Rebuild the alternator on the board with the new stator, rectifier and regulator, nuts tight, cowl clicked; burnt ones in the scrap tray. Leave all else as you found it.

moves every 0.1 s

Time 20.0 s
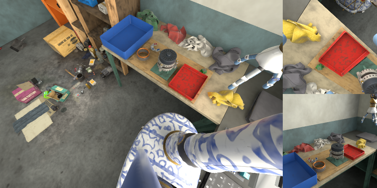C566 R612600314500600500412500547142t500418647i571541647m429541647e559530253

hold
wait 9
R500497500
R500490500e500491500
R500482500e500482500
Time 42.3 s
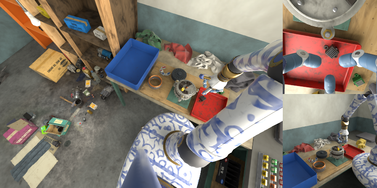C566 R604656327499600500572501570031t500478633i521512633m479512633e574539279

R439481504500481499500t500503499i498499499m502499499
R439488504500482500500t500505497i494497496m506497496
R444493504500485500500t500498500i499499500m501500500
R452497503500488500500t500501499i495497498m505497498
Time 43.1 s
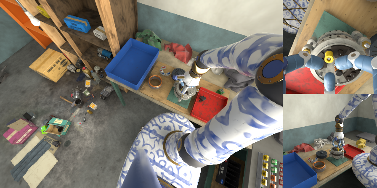C566 R570653329500600500548500588022t500480632i516509632m484509632e559533272

hold
hold
R501506500
R501512500
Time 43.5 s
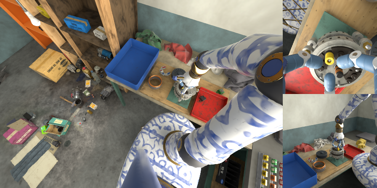C566 R570654329500600500548500588025t500479632i518510633m482510633e560534273

R500514500
R500512500t500503500i498499500m503499500
R500508500t500509500i493496500m507496500
R500504500t500501500i499499499m501499499
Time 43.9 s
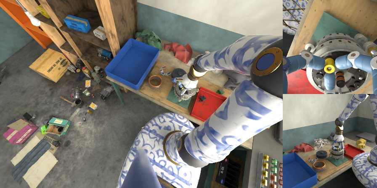C566 R570659329500600500548500588016t500485632i514508633m486508633e561535276

R500501500t500503498i495497497m505497497
Rt500499500i496498500m504498500
Rt500499501i497499501m503498501
R500499500t500500501i500501500m501500500
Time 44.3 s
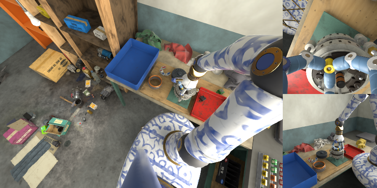C566 R570659329500600500548500588013t500483633i512507633m488506633e561535276

R500495500t500504498i496498496m504498496
R500489500t500507495i492496493m508496493
R500484500t500504497i494497496m506497496
R500483500i495498497
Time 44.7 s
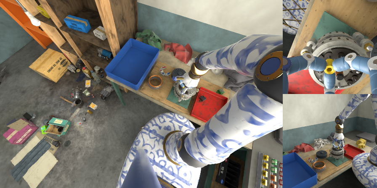C566 R570654329500600500548500588011t500486631i512507631m489506631e560534273

R500488500
Ri495497497
Rm506497496
hold
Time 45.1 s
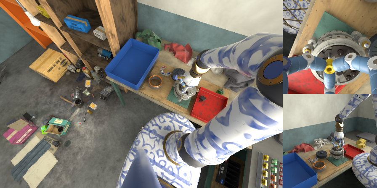C566 R570652329500600500548500588011t500486631i512506631m489506631e559533271

R498500500500499500500t500504498i494497496
R487501502500496500500
R473504504500492500500
R460513506500485500500i493497496m507497496
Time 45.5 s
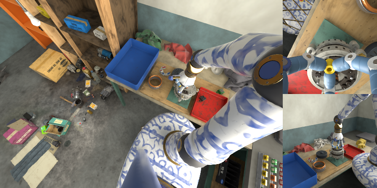C566 R563653330500600500541500591011t500486631i512506631m489506631e558533272

R454523507500478500500m507497495
R456536507501474500500i492496495
R463545506501472500500t500505497m508496494
R474550504501473500500
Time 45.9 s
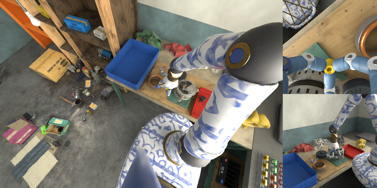C566 R545670333501600500503500600011t500486631i512506631m489506631e555539285

R484551502501476500500
R493545500501482500500
R498537500500488500500
R500528500500494500500
